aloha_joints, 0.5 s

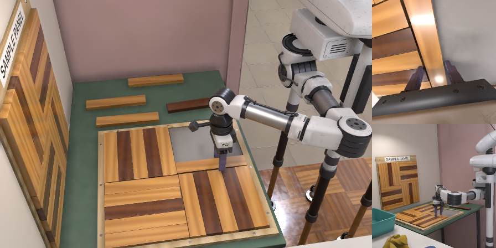R joints -90 94 85 134 -90 -96 -37, 562 165 34, 2 13 -99, -11 -99 -13, 54. Torso joints 537. Base. Camera 904 984 977, -20 -72 -67, -96 27 0
[-1.578, 1.635, 1.478, 2.333, -1.577, -1.667, -0.641, 0.49, 0.537, 0.000, 0.000, 0.000]

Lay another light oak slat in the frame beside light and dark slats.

[-1.574, 1.644, 1.450, 2.314, -1.601, -1.682, -0.627, 0.49, 0.537, 0.000, 0.000, 0.000]
